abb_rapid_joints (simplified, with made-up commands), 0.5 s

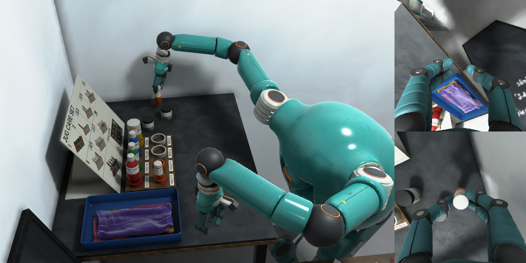R joints 132 133 -97 78 -85 86 -76, 332 -740 109, 17 -15 -97, -66 -75 0, 20, tips 0 -20 146, 12 17 146, -12 18 147. L joints 139 55 -80 91 -69 96 96, 523 77 164, 1 0 -100, 88 48 0, 24, tips 0 21 145, 12 -20 146, -12 -21 146. Torso joints 306. Base. Camera 900 772 1110, -35 -71 -61, -89 46 -3
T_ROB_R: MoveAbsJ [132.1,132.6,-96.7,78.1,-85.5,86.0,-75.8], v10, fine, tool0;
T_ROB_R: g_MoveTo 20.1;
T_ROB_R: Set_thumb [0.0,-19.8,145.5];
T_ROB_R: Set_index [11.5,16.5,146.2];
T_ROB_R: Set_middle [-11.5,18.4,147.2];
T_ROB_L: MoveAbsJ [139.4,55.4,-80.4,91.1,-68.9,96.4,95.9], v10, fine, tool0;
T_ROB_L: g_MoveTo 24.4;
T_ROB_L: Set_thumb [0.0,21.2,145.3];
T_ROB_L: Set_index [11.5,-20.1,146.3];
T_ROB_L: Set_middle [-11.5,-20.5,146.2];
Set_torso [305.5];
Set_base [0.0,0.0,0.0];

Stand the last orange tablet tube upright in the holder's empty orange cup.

T_ROB_R: MoveAbsJ [133.5,131.6,-88.6,84.6,-87.1,94.2,-67.7], v150, fine, tool0;
T_ROB_R: g_MoveTo 5.3;
T_ROB_R: Set_thumb [0.0,-7.8,141.5];
T_ROB_R: Set_index [11.5,8.7,143.6];
T_ROB_R: Set_middle [-11.5,6.6,143.3];
T_ROB_L: MoveAbsJ [139.3,55.4,-80.4,91.1,-68.9,96.3,95.9], v10, fine, tool0;
T_ROB_L: g_MoveTo 24.6;
T_ROB_L: Set_thumb [0.0,21.8,145.6];
T_ROB_L: Set_index [11.5,-20.2,146.3];
T_ROB_L: Set_middle [-11.5,-21.4,146.9];
Set_base [-0.1,0.0,0.0];
